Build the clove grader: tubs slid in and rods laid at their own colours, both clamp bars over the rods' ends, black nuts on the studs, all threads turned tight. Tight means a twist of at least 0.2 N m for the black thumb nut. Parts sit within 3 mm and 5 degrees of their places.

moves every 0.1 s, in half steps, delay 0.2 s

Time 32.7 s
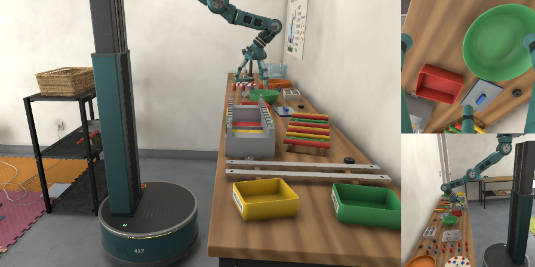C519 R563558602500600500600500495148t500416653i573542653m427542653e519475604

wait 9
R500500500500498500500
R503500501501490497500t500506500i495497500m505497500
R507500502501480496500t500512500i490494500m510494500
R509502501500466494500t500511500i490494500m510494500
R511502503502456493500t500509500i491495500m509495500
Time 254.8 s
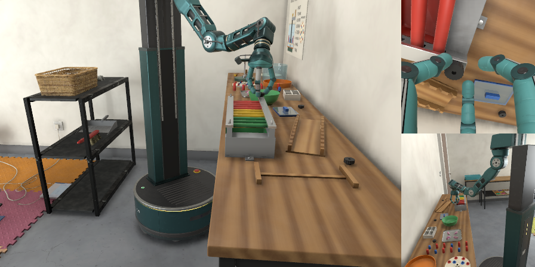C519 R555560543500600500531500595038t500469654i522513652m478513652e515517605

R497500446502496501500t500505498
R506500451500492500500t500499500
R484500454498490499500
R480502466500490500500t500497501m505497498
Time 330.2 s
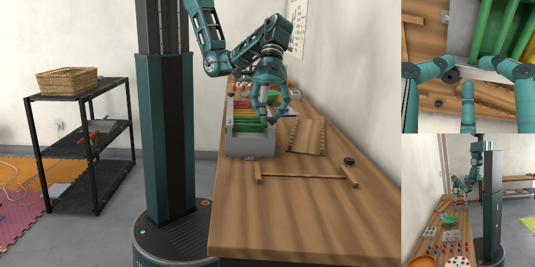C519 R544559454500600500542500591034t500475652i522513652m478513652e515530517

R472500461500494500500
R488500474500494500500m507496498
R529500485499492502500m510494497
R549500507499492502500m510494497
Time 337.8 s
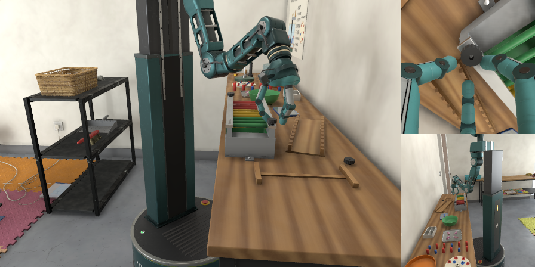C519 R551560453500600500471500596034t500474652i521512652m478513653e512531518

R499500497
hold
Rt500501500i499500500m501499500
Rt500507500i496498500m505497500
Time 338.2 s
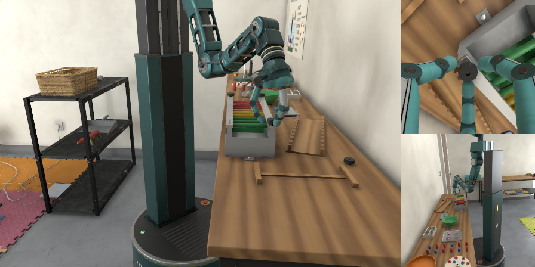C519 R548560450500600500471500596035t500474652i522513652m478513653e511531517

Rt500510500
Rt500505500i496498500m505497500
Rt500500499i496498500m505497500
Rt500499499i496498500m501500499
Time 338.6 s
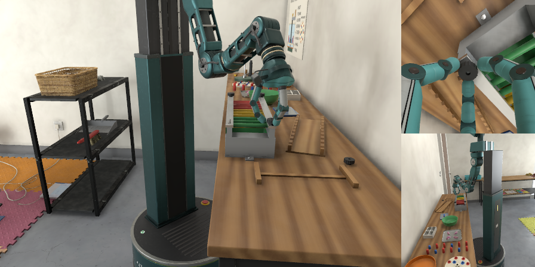C519 R548560450500600500471500596025t500480653i518511652m481511653e511531517

Rt500508497i493496497m508495496
Rt500517493i483490490m518489489
R501502498500502500500t500519491i480488487m521487487
R500500500500522500500t500518491m522487487
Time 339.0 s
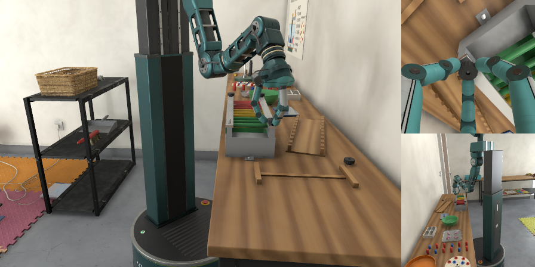C519 R548560450500600500471500596022t500481652i516509652m483510652e511531517

R500500500500550500500t500520490i478487485m524486485
R500500500500568500500t500522488i475485483m526484482
R500500500500574500500t500523488i474484482m528483481
R502500501500574500500
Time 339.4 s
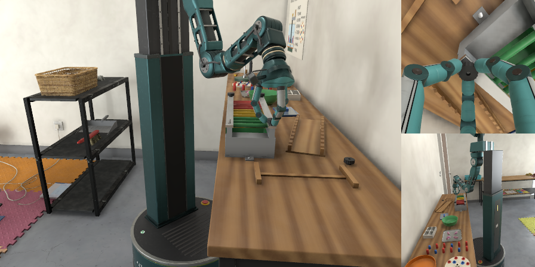C519 R548560450500600500501500600020t500482652i516509652m483510652e514530517

R502500501499574502500
R502498501501574503500
R502498501502572501500
R502500501500552500500
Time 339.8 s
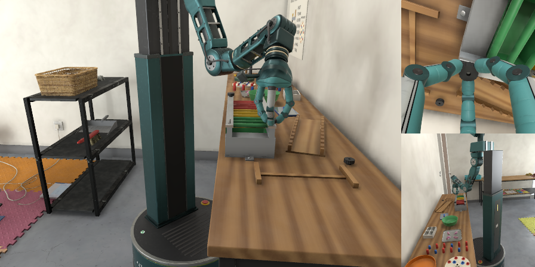C519 R548560450500600500553500585020t500483652i516509652m484509652e519527513

hold
R500498500500506500500
hold
Rt500520489i476485483m525485483
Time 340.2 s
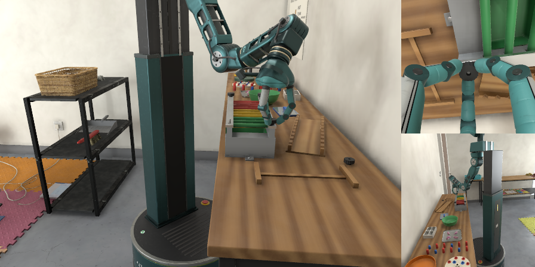C519 R548560450500600500570500571020t500483652i516509652m484509652e522525511

Rt500509496i488493494m512493494
Rt500499500i500500501m500500501
R500498500t500499500i501500500m499500500
R500498500t500499500i501501500m499501500
Rt500499500i501501499m499501499
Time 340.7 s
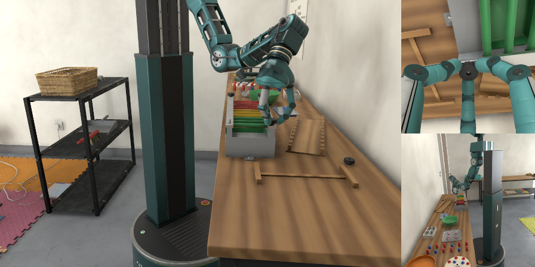C519 R548560450500600500571500571024t500480652i518510653m482510653e522525511

Rt500497499i503501499m497502499
Rt500493500i506503500m495503500
Ri505503500
hold
R500500500500472500500
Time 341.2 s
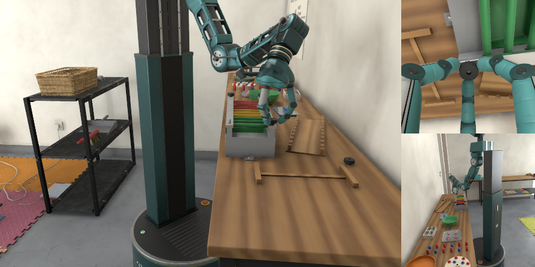C519 R548560450500600500571500570035t500474652i523513652m478513652e522525511

R502502501500432500500
R500502500501408498500
R497500501501404498500
R497500501498404499500
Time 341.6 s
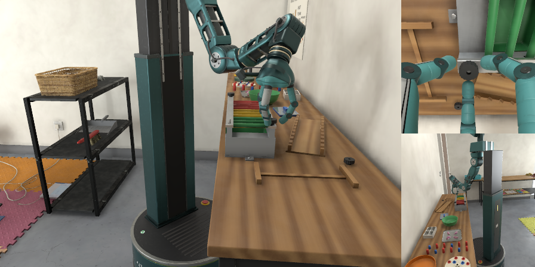C519 R549560450500600500545500589037t500473652i524514652m477513652e518528514

R500502500498404499500
R501500498498432499500
R499498497500470500500
hold
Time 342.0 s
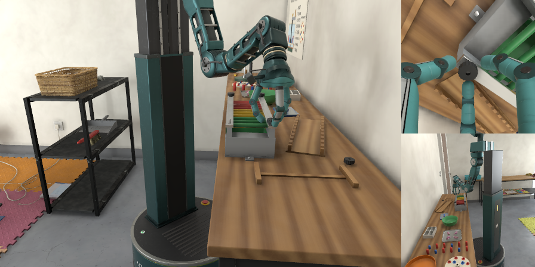C519 R548560450500600500474500597038t500473652i524514652m477513652e512531517

R499502502500500500500
hold
Rt500501500m501499500
Rt500507500i495497500m506497500
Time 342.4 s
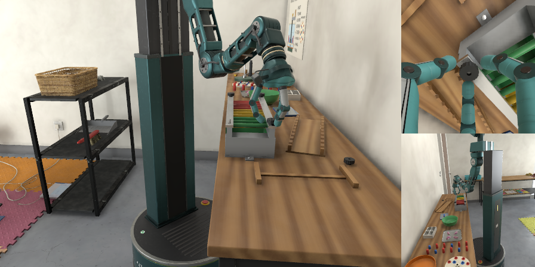C519 R548560450500600500471500596038t500473652i524514652m477513652e511531517

Rt500511500i490494500m509495500
Rt500505500m505497500
Rt500505500i496498500m505497500
Rt500503499i498499499m504498498
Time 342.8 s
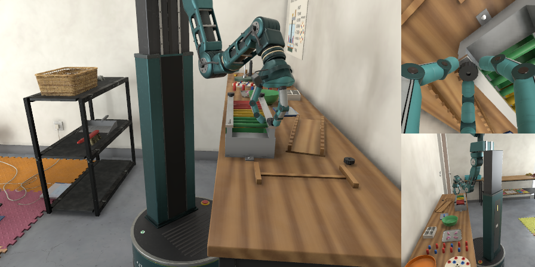C519 R548560450500600500471500596023t500481653i518510653m482510653e511531517

Rt500513494i487492492m515491491
R500500500t500520489i477486485m525486484
Rt500516492i481489489m520488488
R500498500500522500500t500516492i480489489m521488488
R499498502500552500500t500517492i480488488m521487487
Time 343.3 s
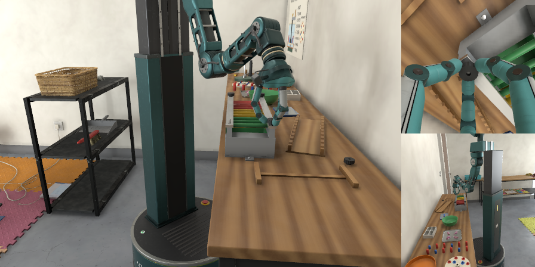C519 R548561450500600500471500596020t500482652i516509652m484509652e511531517

R500498500500568500500t500519490i478487486m524486485
R500498500500572500500t500521488i475486483m526485482
R499498502500574500500t500523487i473484481m528483480
R500500504500574500500t500521488i472484481
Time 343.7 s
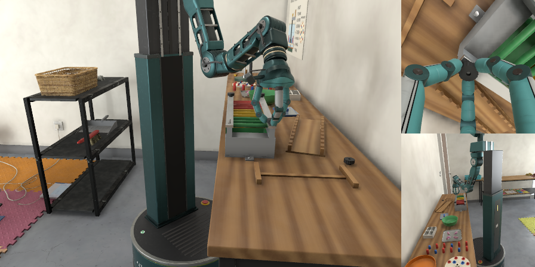C519 R548560450500600500514500599020t500483652i517510652m484509652e515530516

R501498503500576500500
R501498503502574501500
R499498502502554501500
hold
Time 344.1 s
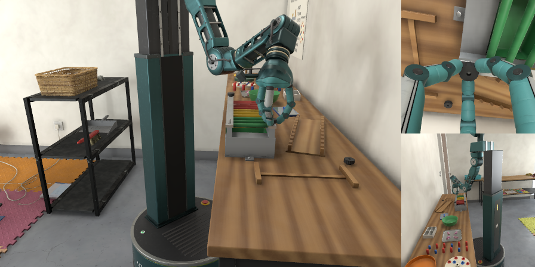C519 R548561450500600500563500578020t500483652i517510652m484509652e520526512

R501498503
R503498503500502500500
hold
Rt500518490i474485483m526485483
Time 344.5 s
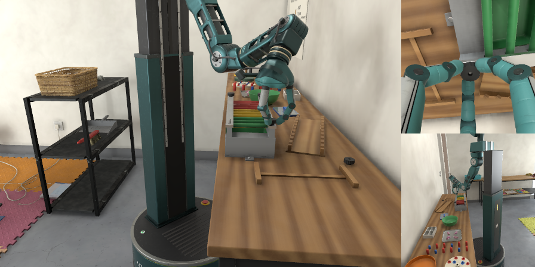C519 R548560450500600500571500571020t500484651i518510652m484509652e521525511

Rt500508496i487493494m513493494
Rt500499500i499500500m500500501
R502498505t500499500i501500500m499501500
Rt500499500i501501500
Rt500499499i501501499m499501499
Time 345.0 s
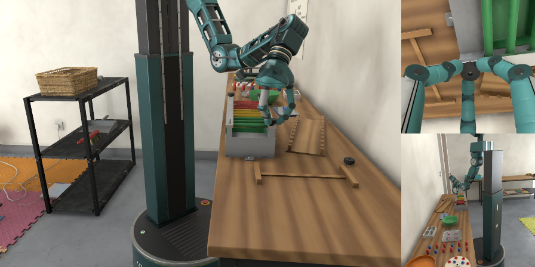C519 R548560450500600500571500570024t500481652i519511653m482510653e522525511

Rt500498499i503502499m497502499
Rt500493500i505503500m494504500
Rt500492500i503502500m495503500
Rt500494501i502501501
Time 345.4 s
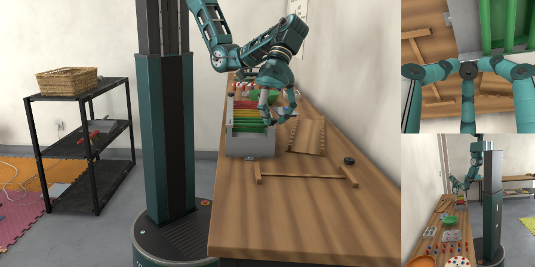C519 R548560450500600500571500570033t500476652i523513652m478513652e522525511

R500498500t500500501m501500500
R500488500500496500500t500503500i497498499m504498499
R500472500500492500500t500501500i499500500m500500501
R501450498500482500500t500504498i495497498m504497498
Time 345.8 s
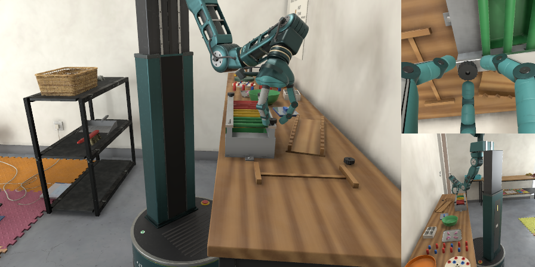C519 R548559450500600500570500571036t500474652i523513652m478513652e522525511

R501432498500470500500t500511496i487492494m513493494
R500424500500462500500t500500501i499500500m501499500
R500424500500458500500i504502502m496502502
R498436499500464500500
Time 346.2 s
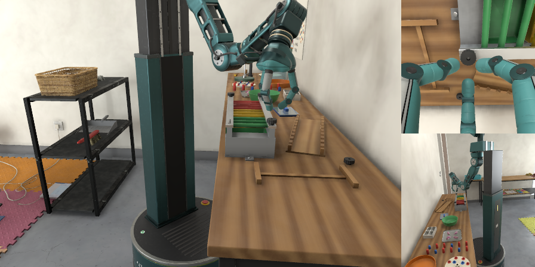C519 R548544450500600500552500586022t500479651i516509650m484509650e523523509

R498452499500474500500
R500472500500484500500
R500490500
hold
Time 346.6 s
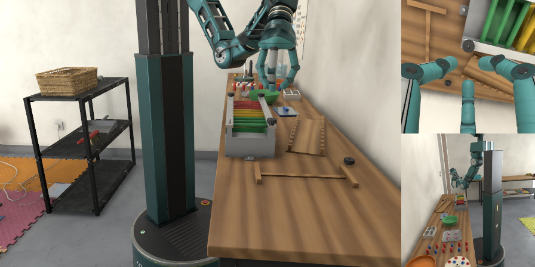C519 R548535450500600499536500593033t500475653i521512652m479512652e524521506

hold
R500502500
R500512500e501512498
R500528500e501528498
R500544500e500540500
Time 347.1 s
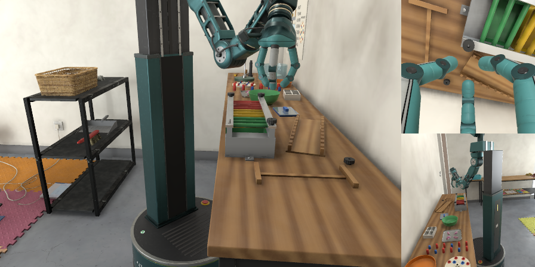C519 R548536450500600500536500593033t500475653i521512652m479512652e524522506

R500552500e498546504
R500550500e498546504
R500544500e500542500
R500542500e500542500
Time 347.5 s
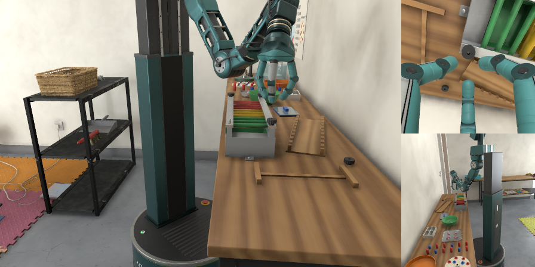C519 R548548450500600500536500593033t500475653i521512652m479512652e524532506

R500536500e503540497
R500522500e505530494
hold
hold
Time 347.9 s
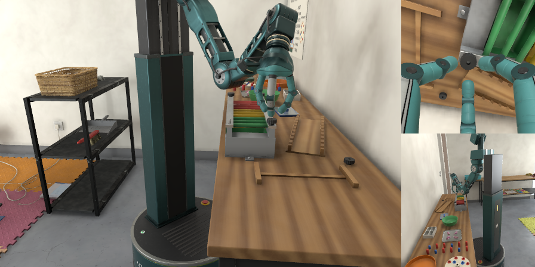C519 R548554450500600500536500593033t500475653i521512652m479512652e524540506

hold
hold
hold
R520504496500492500500
R540506490500482500500
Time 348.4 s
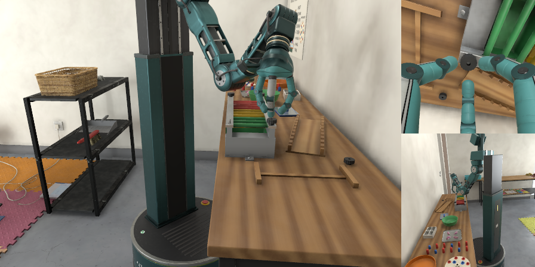C519 R548554450500600500536500593033t500475653i521512652m479512652e524540506

R566510482500470500500
R587514474500462500500
R602520470500456500500
R610522467500450500500
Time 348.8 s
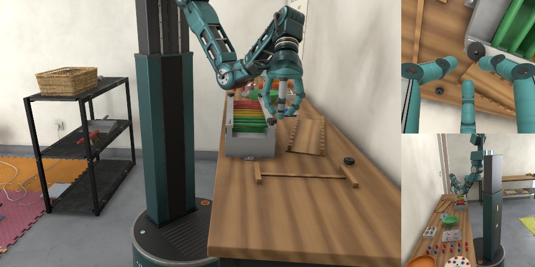C519 R561556447500600500517500599033t500475653i522512652m479512652e529537504

R612528468500450500500
R609534469498452499500
R597546472499456497500
R582554476499464497500
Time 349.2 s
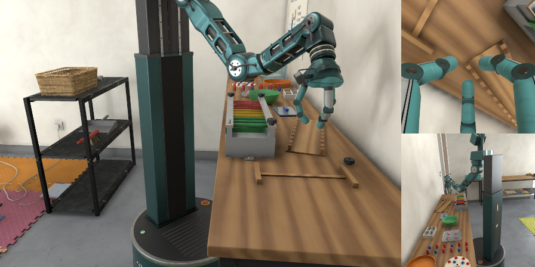C519 R582561441498600501485499599033t500475653i522512652m479512652e539528500

R557548482497474497500
R538536489497482497500
R519520493
hold
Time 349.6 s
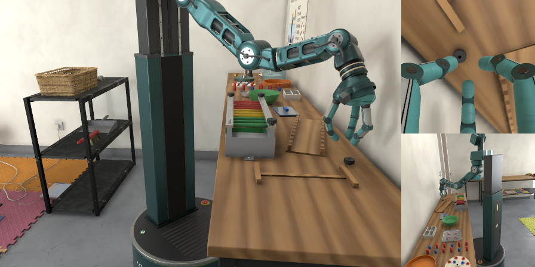C519 R598572436499600500461499592033t500475653i522512652m479512652e544520497

R500500500
hold
R500502500
R501516498
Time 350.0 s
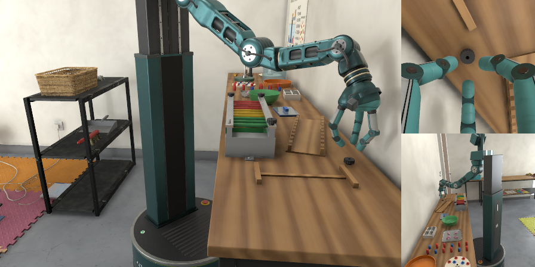C519 R599573436500600500460500592033t500475653i522512652m479512652e544520497

R501532498
R501540498
R500540500
R500536500
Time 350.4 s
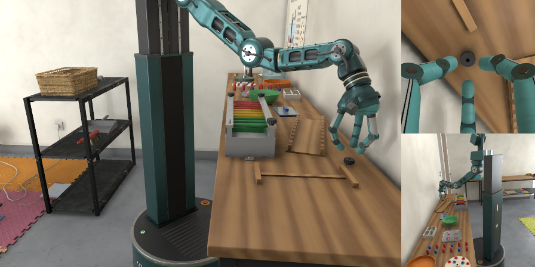C519 R599579436500600500460500592033t500475653i522512652m479512652e544519497

R500530500
R500516500
R500506500
hold
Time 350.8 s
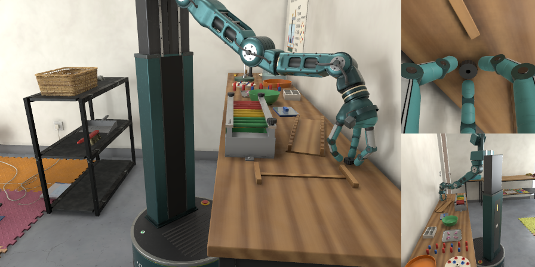C519 R599585436499600500460500592033t500475653i522512652m479512652e545519497

hold
Rt500504499i498499500m502499500
Rt500506499i496498500m504498500
Rt500506500
Rt500504500i496498500m504498500
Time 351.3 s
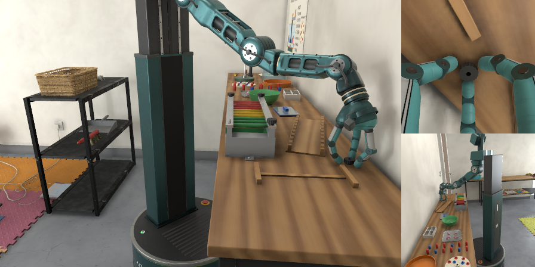C519 R599585436500600500460500592029t500478652i520512652m480512652e545519497

Rt500501500i496498500m501499500
Rt500502499i497498499m503498499
Rt500506497i493496496m508495496
Rt500510496i489494494m512493494
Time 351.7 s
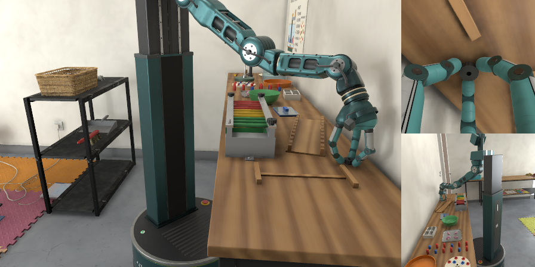C519 R599585436500600500460500592024t500480653i518510653m481511653e545519497

R500498500t500508497i491495496m510494496
R500484500t500507497m509495496
R499466502
R492446507
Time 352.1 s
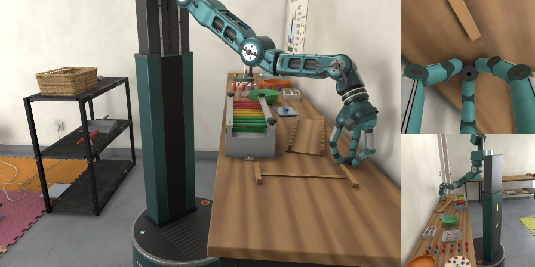C519 R599584436500600500460500592022t500482652i517510652m483510652e545519497

R487430514i491495495
R479416521t500507497i490494495m510494495
R473412530502498501500t500508496i489494494m511493494
R473416530t500510496i488493494m513492493
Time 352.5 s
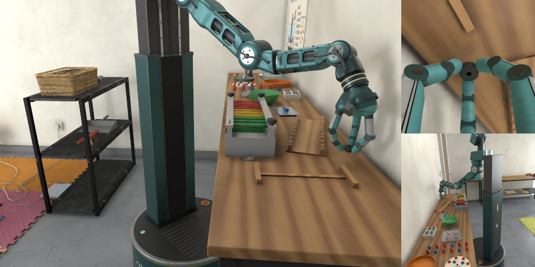C519 R597572437500600499460501592022t500482652i517510652m483510652e542524499

R475424526
R482442520
R488462512
R495480506
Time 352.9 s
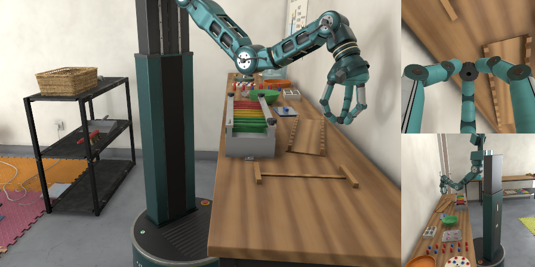C519 R591553444500600500459500591021t500482652i517510652m483510652e541525501

hold
hold
hold
B496500496
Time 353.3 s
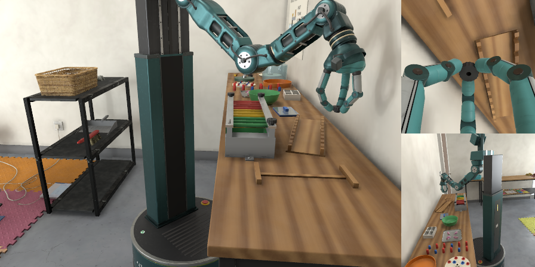C519 R590551445500600500459500591021t500482652i517510652m483510652e542525500

B486500484
B471501471
R490494502 B457501463
R489492507 B447501457
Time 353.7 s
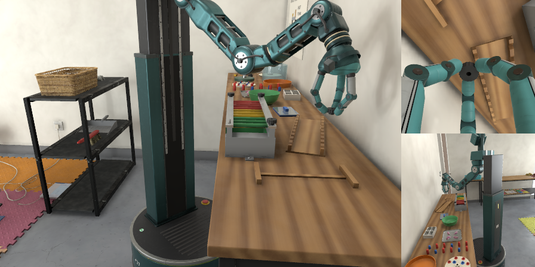C519 R579552441499600501466499594021t500482652i517510652m483510652e534525501

B442501448
B441501444
B445501446
R503502496 B454500453
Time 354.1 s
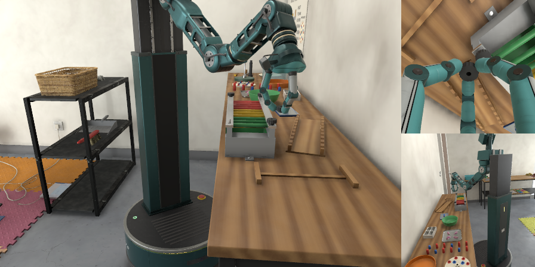C519 R540551449500600500484500599021t500482652i517510652m483510652e510525513

B467500465
R504502497 B482499480
hold
R508506495
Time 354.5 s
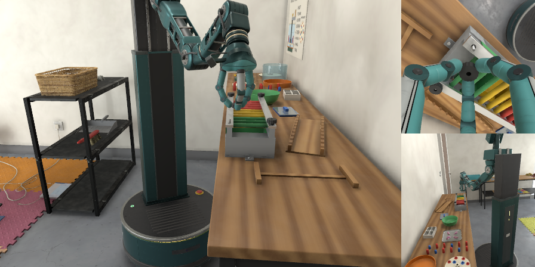C519 R522550455500600500492500600021t500482652i517510652m483510652e495525523

hold
hold
hold
hold
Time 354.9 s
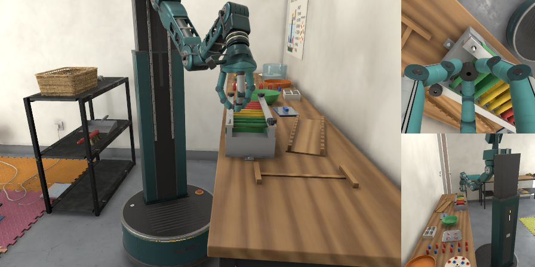C519 R523551454500600500492500600021t500482652i517510652m483510652e496525522

hold
hold
hold
hold
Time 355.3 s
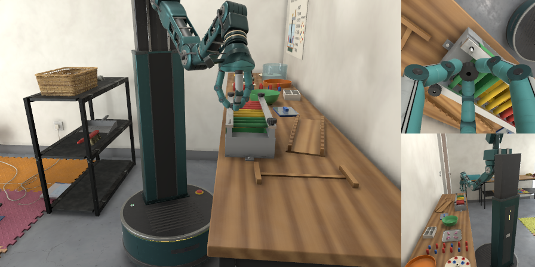C519 R523551454500600500493500600021t500482652i517510652m483510652e495525522

R488494501500492500500 B500500500
R480494498500486500500
R480506498500486500500
R488518499500490498500
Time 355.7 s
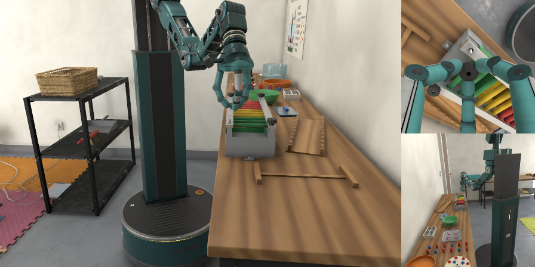C519 R520550453500600500486500599021t500482652i517510652m483510652e494525522

R494516499
hold
hold
hold
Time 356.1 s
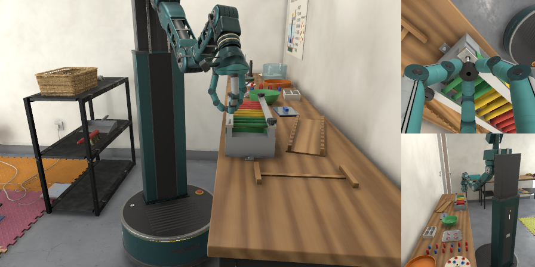C519 R519553453500600500483500599021t500482652i517510652m483510652e492527523

R500502500
R502506500
R502510500
R500512500
R500512500
